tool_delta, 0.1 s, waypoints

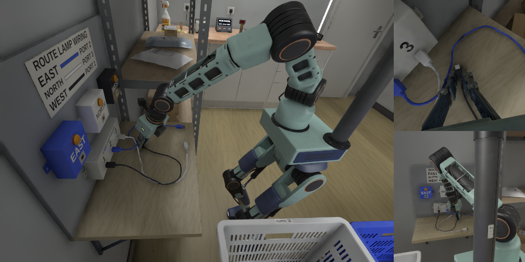R -184 542 583, -39 89 24, 52 0 86, 15. Base. Camera 1426, 5 62 78, 100 -7 0

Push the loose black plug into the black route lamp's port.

R491500490500500499485 B500500500
